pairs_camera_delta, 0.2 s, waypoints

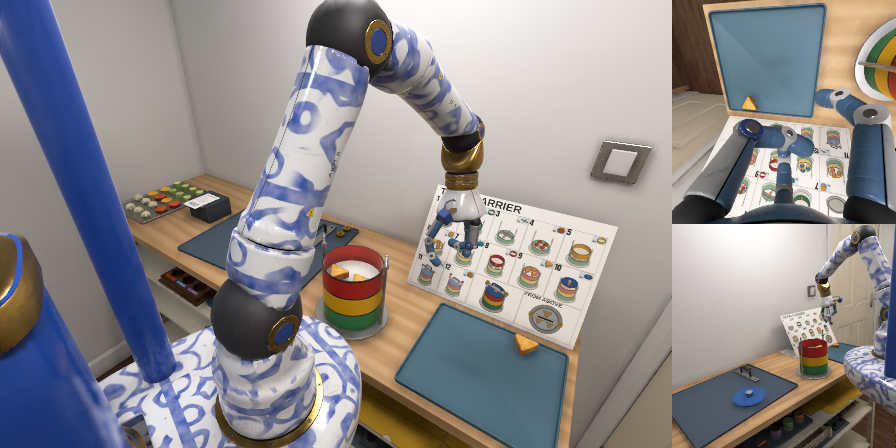R 254 72 693, 9 95 29, -40 -23 89, 59, tips 0 23 111, 39 22 147, -39 23 147. Base. Camera 648, 0 -87 -50

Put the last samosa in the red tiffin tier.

position x=+53 y=+21 z=-2 rotation rx=+0.0 ry=-1.5 rz=-1.5 grip=-1 thumb thumb_x=+0 thumb_y=+0 thumb_z=+3 index index_x=+0 index_y=+0 index_z=+0 middle middle_x=+0 middle_y=+0 middle_z=+0 | base forward=+0 left=-1 turn_left=+0.0
